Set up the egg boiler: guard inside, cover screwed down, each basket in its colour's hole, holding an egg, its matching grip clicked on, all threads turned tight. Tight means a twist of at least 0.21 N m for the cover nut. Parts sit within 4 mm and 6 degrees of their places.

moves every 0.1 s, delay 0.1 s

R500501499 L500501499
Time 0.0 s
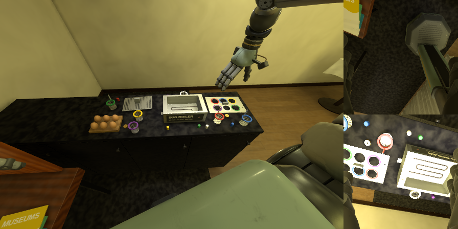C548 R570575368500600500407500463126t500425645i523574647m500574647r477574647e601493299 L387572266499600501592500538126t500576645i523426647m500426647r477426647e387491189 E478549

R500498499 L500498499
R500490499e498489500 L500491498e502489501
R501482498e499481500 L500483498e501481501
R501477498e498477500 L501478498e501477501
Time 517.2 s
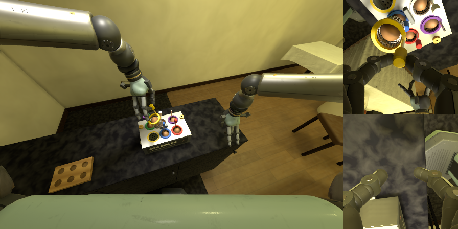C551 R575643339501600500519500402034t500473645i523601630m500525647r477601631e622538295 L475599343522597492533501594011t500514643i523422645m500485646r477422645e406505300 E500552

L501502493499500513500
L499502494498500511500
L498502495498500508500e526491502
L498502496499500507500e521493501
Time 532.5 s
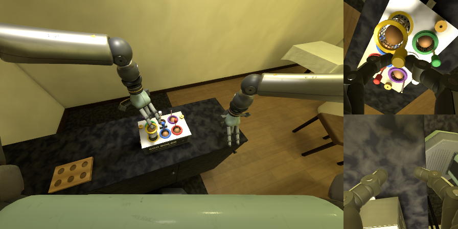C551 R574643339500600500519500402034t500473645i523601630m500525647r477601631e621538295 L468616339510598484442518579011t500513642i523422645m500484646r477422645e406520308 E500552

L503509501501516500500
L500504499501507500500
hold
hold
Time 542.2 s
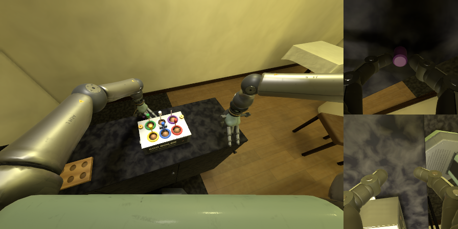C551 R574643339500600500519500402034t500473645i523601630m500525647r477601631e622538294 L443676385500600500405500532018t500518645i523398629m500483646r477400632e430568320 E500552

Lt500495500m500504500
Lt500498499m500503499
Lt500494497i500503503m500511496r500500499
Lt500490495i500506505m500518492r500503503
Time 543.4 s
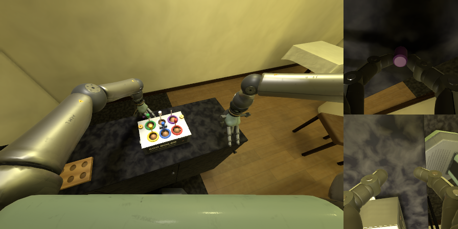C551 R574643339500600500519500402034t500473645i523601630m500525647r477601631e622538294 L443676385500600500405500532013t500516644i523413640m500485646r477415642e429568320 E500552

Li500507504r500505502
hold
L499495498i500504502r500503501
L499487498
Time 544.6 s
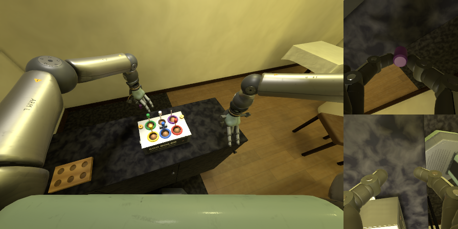C551 R575643339500600500519500402034t500473645i523601630m500525647r477601631e622538294 L446638384500600501407500537013t500516644i523422645m500485646r477422645e417543318 E500552

L526457491499502500500e514471499
L531462489499503500500e520469499
L534464489e523472499
L537466488500502500500e527472498
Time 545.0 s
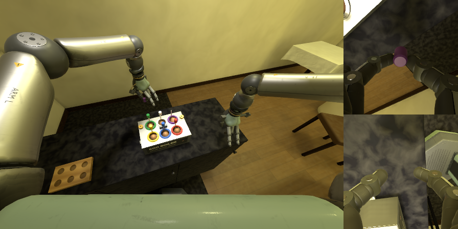C551 R574643339500600500519500402034t500473645i523601630m500525647r477601631e622538294 L459620381500600500408500540013t500516644i523422645m500485646r477422645e423530317 E500552

L538467488500503500500e528472496
L538467488e532472495
L537468488499502500500e532477494
L536469488499503500500e533480493
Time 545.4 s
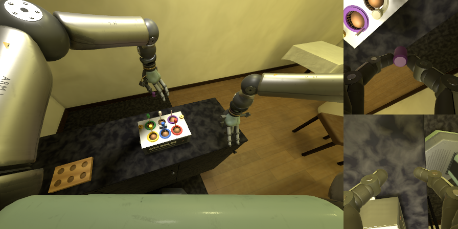C551 R574643339500600500519500402034t500473645i523601630m500525647r477601631e621538294 L476605376500600500410500543013t500516644i523422645m500485646r477422645e434518315 E500552

L538471488e535480491
L541475487500502500500e537484491
L537493488500502500500
L526521490500502500500
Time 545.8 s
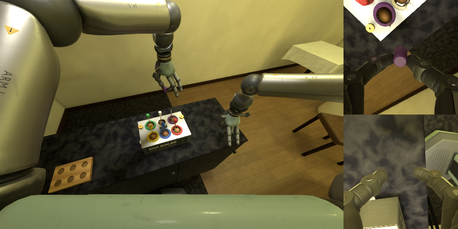C551 R574643339500600500519500402034t500473645i523601630m500525647r477601631e621538295 L494596372500600500411500546013t500516644i523422645m500485646r477422645e448512312 E500552

L514542494500503500500
L505552497500503499500
L499549499500502499500
L498545498501502499500
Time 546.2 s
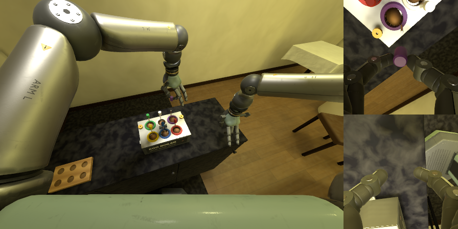C551 R574643339500600500519500402034t500473645i523601630m500525647r477601631e621538294 L498616370500600499413500550013t500516644i523422645m500485646r477422645e449523317 E500552

L499535498501502499500
L499525497
L499514498
L498507499
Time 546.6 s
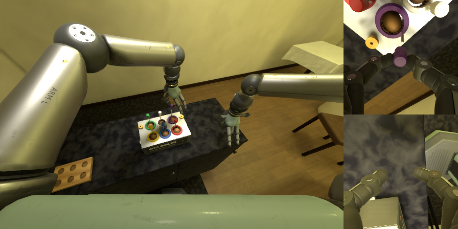C551 R574643339500600500519500402034t500473645i523601630m500525647r477601631e621538294 L499627370500600500414500551013t500516644i523422645m500485646r477422645e448530319 E500552

hold
hold
L499500498
L498503499499500499500
L496510500497500498500
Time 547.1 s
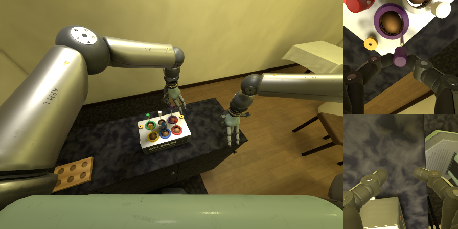C551 R574643339500600500519500402034t500473645i523601630m500525647r477601631e621538294 L499628370501600500414501551013t500516644i523422645m500485646r477422645e448531319 E500552

L495514500497500498500
L497513499
L498509499500500499500
L499508498
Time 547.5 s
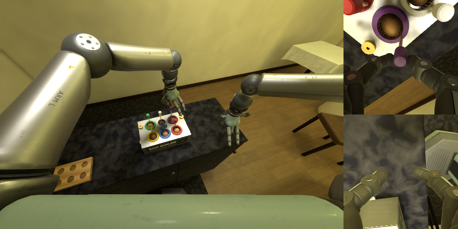C551 R574643339500600500519500402034t500473645i523601630m500525647r477601631e621538294 L497633371503600497414504551013t500516644i523422645m500485646r477422645e448534320 E500552

L499506498
hold
hold
hold
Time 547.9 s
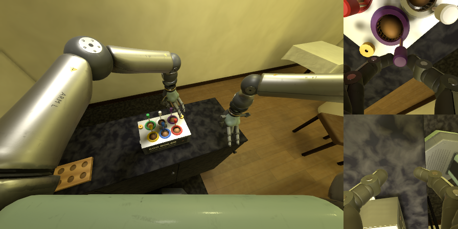C551 R574643339500600500519500402034t500473645i523601630m500525647r477601631e621538295 L497635371503600497414505551013t500516644i523422645m500485646r477422645e448535320 E500552

L499502499t500481491i500498499m500530484r500498499
L500503499t500470483m500543469r500497499
L500506498t500468481i500499499m500546466r500499500
L499508499i500501500
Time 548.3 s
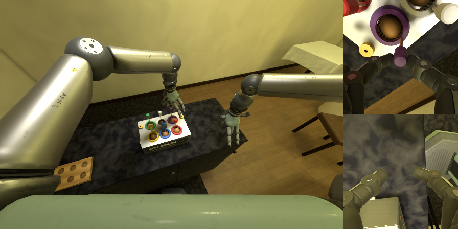C551 R574643339500600500519500402034t500473645i523601630m500525647r477601631e621538294 L498636371503600497414505551011t500515644i523420644m500486645r477420644e448536320 E500552

L498510499r500502501
L498514499t500470482r500502501
L498517499
L498518499
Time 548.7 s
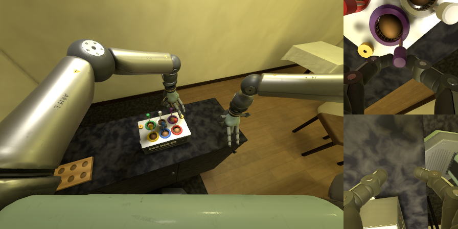C551 R574643339500600500519500402034t500473645i523601630m500525647r477601631e621538296 L498637373504600497414505551011t500514643i523422645m500485645r477421645e449538322 E500552

L498518498t500470482i500501500m500545468
L498517497
L499510496
L500503496
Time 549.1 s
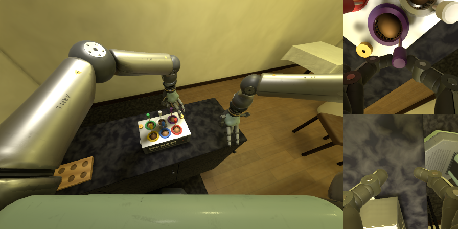C551 R574644340500600500519500402034t500473645i523601630m500525647r477601631e621538296 L497637373504600497414505551010t500513642i523423645m500485644r477422645e449538322 E500552

L500502497
L500502497
hold
hold
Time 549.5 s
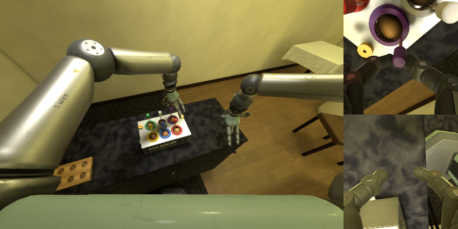C551 R574643339500600500519500402034t500473645i523601630m500525647r477601631e621538294 L498636371503600497414505551011t500513643i523423645m500485644r477422645e448537320 E500552

hold
hold
L499500499499502499500
L499498499498503498500
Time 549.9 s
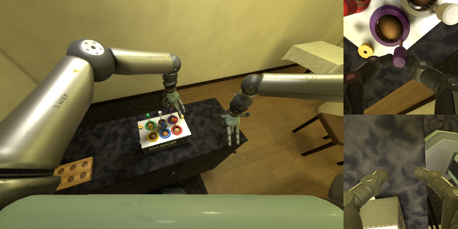C551 R574643339500600500519500402034t500473645i523601630m500525647r477601631e621538295 L498636371503600497414505551011t500514643i523423645m500485645r477422645e448537321 E500552

L498496499498503497500
L498493499499503497500
L498489498499502498500
L498485498499501499500
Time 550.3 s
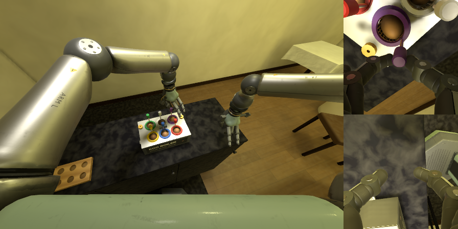C551 R574643339500600500519500402034t500473645i523601630m500525647r477601631e621538294 L497634371507600494417509555011t500513643i523423645m500485645r477422645e446535320 E500552

L499484498499501499500
L499485498
L499491499
hold
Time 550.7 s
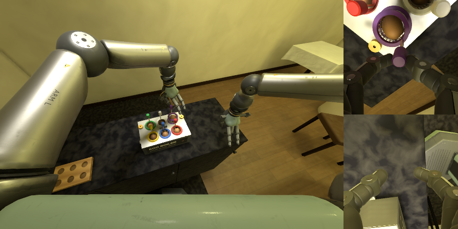C551 R574643339500600500519500402034t500473645i523601630m500525647r477601631e621538294 L498627371508599493418511556011t500513643i523423645m500485645r477422645e446532320 E500552

hold
hold
hold
L498498497
L498496497501500500500
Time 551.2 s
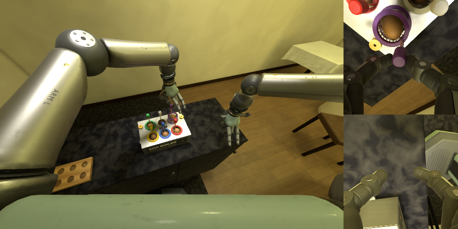C551 R574643339500600500519500402034t500473645i523601630m500525647r477601631e621538294 L498627371508599492418511556011t500513643i523423645m500485645r477422645e446532320 E500552

L498495498
L498496498
L499496498
L499496499
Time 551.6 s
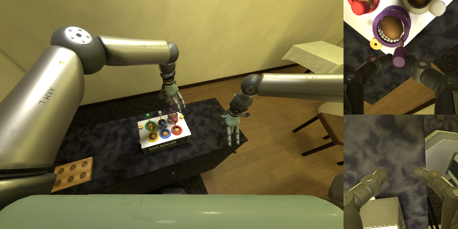C551 R574643339500600500519500402034t500473645i523601630m500525647r477601631e621538294 L497625371508599493418510556011t500513643i523423645m500485645r477422645e445530319 E500552

L499497499
hold
hold
L500496498500505500500
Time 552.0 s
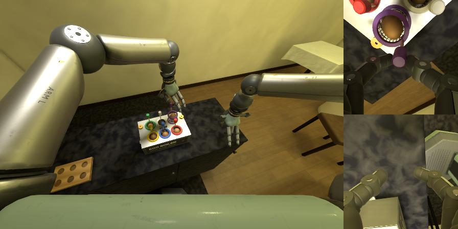C551 R574643339500600500519500402034t500473645i523601630m500525647r477601631e621538294 L497624371508599493418510556011t500513643i523423645m500485645r477422645e445530319 E500552

L502491499500513500500
L507484499500527500500
L511479498500541500500
L512476497500546500500
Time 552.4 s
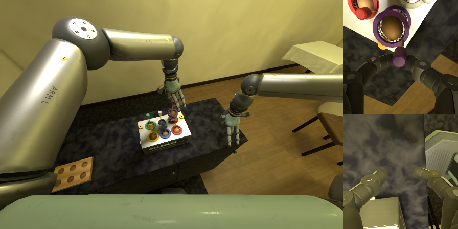C551 R574643339500600500519500402034t500473645i523601630m500525647r477601631e621538294 L501617371504599491447510584011t500513643i523423645m500485645r477422645e454524316 E500552

L511476494500546500500
L509476492500547499500e525487488
L508477490500548499500
L506477488500548500500e519483486
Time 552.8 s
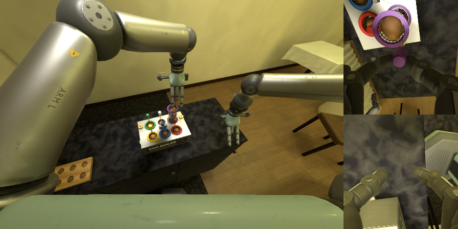C551 R574643339500600500519500402034t500473645i523601630m500525647r477601631e621538294 L506606369498600491515510598011t500513643i523423645m500485645r477422645e464516311 E500552

L504478487501544499500e508483489
L501485489504527491500
L497491492506510482500
L493494494508501476500
